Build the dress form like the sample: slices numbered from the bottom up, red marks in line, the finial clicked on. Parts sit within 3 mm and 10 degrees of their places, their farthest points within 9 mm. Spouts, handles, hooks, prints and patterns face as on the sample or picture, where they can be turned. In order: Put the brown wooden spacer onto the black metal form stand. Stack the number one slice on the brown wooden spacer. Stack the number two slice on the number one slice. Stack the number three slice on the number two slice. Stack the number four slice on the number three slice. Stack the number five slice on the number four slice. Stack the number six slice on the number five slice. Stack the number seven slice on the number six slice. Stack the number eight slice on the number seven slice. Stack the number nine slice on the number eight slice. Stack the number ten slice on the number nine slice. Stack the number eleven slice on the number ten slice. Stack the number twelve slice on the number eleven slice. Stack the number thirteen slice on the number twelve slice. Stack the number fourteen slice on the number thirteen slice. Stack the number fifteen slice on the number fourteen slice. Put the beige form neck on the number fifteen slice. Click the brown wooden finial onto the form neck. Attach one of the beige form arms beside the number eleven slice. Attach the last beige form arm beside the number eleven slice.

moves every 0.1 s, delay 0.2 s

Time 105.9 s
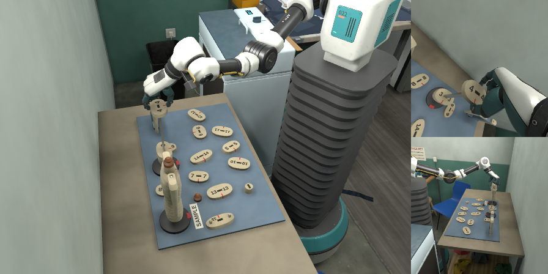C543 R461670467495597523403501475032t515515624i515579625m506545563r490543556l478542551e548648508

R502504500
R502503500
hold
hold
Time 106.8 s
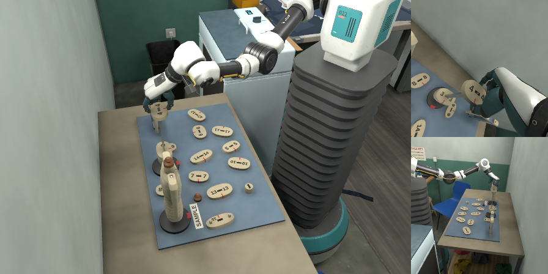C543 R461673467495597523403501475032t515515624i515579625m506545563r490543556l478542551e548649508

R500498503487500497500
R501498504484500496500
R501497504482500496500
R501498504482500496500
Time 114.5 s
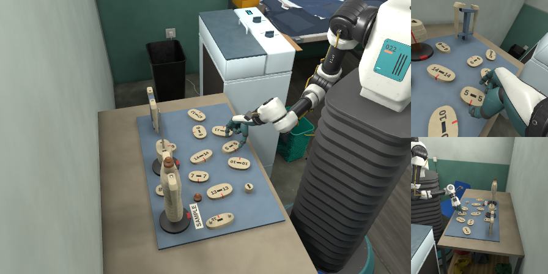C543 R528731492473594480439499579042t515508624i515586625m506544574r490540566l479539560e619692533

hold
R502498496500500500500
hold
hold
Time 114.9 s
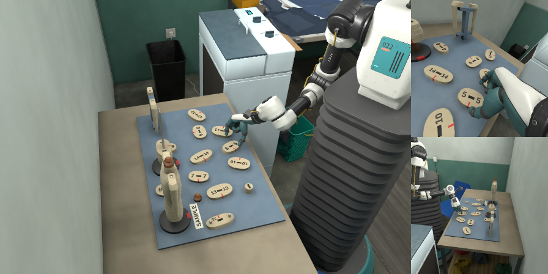C543 R528732494473594479439500579042t515508624i515586625m506544574r490540566l479539560e619692533

hold
hold
R499505499
R498511498
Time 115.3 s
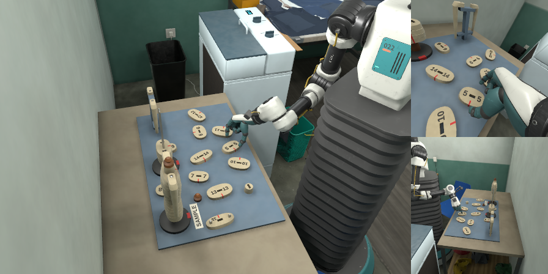C543 R528732493473594479439500579042t515508624i515586625m506544574r490540566l479539560e620692533

R498515497
R497514497t500505500i500495500
R497512497
R497509498t501503500i501498500
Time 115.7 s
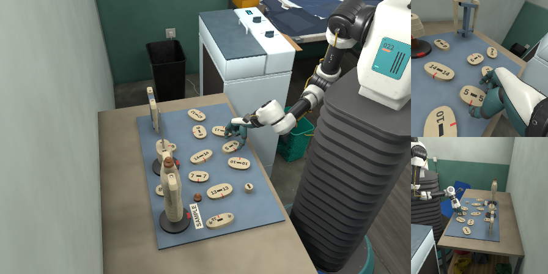C543 R527736493473594479439500579042t515508624i515586625m506544574r490540566l479539560e620692532

R499505498t501507500i501494500m500500499r500500499l500500499
Rt500501500i500497500m500499500r500501500
Rt500507500i500492500m500500498r500500499l500500498
Rt500498500i500501500m500500501r500500501l500500501
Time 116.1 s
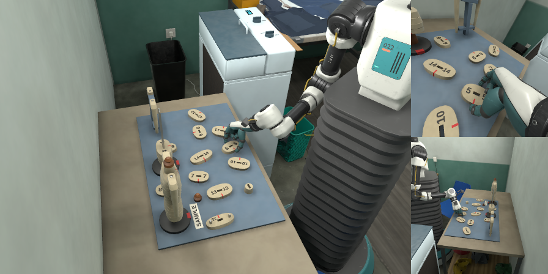C543 R526740492473594479439500579033t515514624i515580625m506544574r490540566l479539559e619692531

Ri500502500l500500501
Rt500503500i500496500m500500501
R500500499t500510499i501489499m500500498r500500498l500500498
Rt501515498i502484498m500500497r500500497l501500497
R500500499t501515498m500500497r500500497
R500497498t501516498i501485498m500500497r500500497l501501497
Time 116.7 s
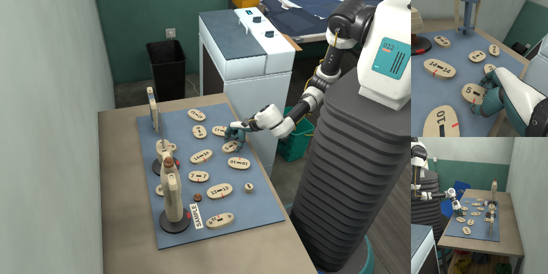C543 R527740492473594479439500579031t515515624i515577625m506544573r490540565l478539559e619693531

R499489498m500500497r500500497
R495477497501498500500t501515498m500500497r500500497l501500498
R487465494501494500500m500500497r500500497l500500498
R479458490501490499500
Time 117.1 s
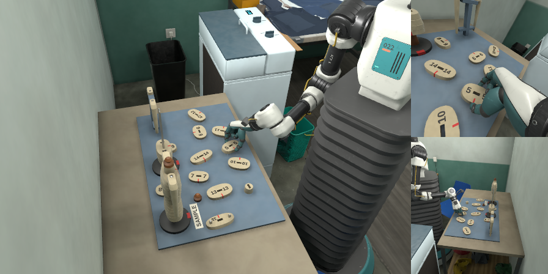C543 R526738492473594479439500579030t515516624i515577626m506544569r490540561l479540555e619693531

R470455487501486499500m500500497r500501497l500500498
R465454485501483499500
R462454483501482499500m500500497l500501498
R462454482502482499500m500501498r499501499
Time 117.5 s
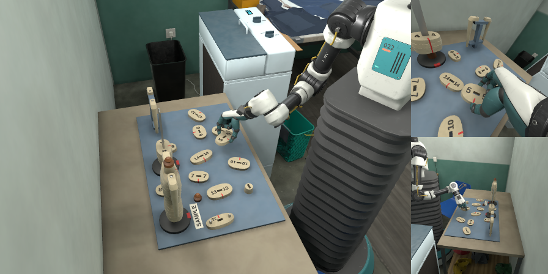C543 R517722488477594476428500569030t515516624i515577626m506544566r490541558l479540553e609691534

R463455482502482499500
R465454483502482499500
R466452484502483499500i502485497m500501499r500501499l500501499
R468451485501483499500
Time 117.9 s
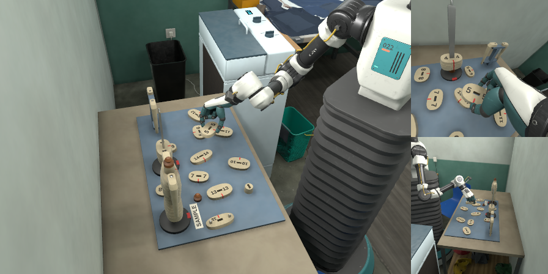C543 R503705482485595474413500549030t515516624i515577626m506545563r490541557l478541551e587685539

R468449486501483500500
R469449487501483500500
R469450487500482500500
R468453488499482500500
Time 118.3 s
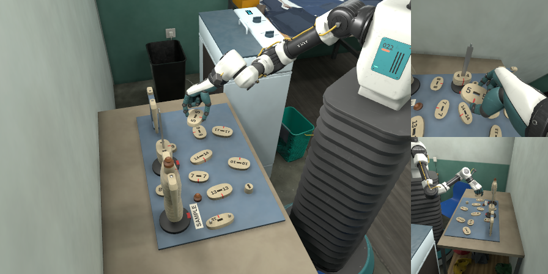C543 R490686476493596473404500527031t515516624i516577625m506545563r490542556l478542551e566672542

R466459489499482501500
R466467489498482501500
R467476488497483501500
R469484489496484500500
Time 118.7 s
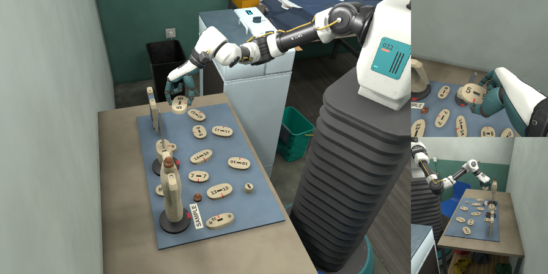C543 R478670473499596472400501506031t515516624i516577625m506545563r490542556l478542551e553660539

R470493490497485500500
R475500492497488500500
R484508494498492500500
R492509497499496501500
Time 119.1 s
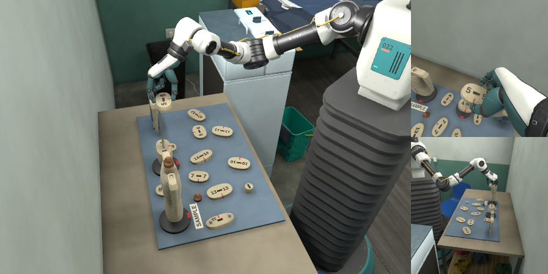C543 R464664468507595468402501481031t515516624i516577625m506545563r490542556l478542551e546657528

R499506499
hold
hold
hold
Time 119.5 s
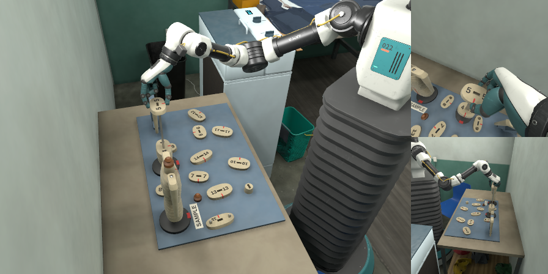C543 R461667467509594467403500475031t515516624i516577625m506545563r490542556l478542551e545657523

hold
hold
R502498500
R503497500
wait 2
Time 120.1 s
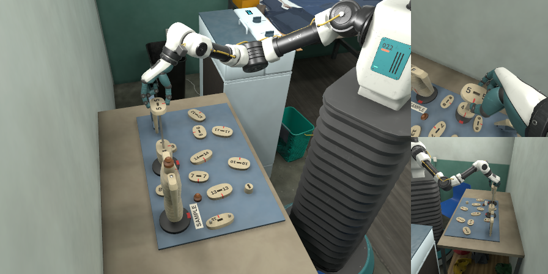C543 R461667467508594467403500475031t515516624i516577625m506545563r490542556l478542551e545657523

hold
R502499501500499500500
R502500501500498499500
R502501501
R501503500
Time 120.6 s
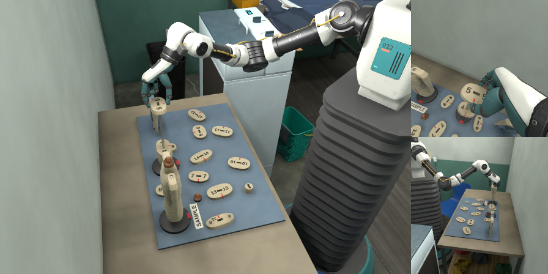C543 R461667467508594467403500475031t515516624i516577625m506545563r490542556l478542551e545657524

R502504500
R502505500
R502504500
R502504500
